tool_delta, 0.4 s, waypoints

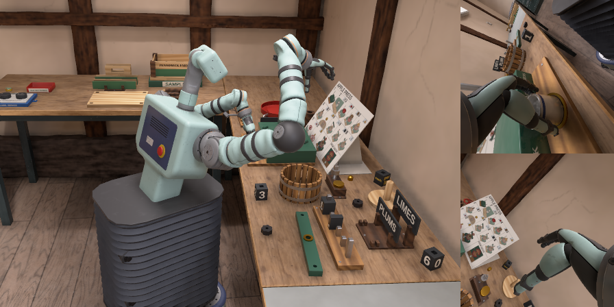R 311 465 1404, 30 94 17, 82 -34 46, 81, tips 13 -10 103, 18 89 104, 3 90 105. L 127 860 1754, 28 95 10, -33 0 94, 73, tips 13 4 105, 18 -82 106, 3 -82 105. Base. Camera 1689, 1 47 88, 100 -3 0

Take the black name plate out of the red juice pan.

R500500500 L489503470500500499501t500501500i500500500m500500500 B500500500
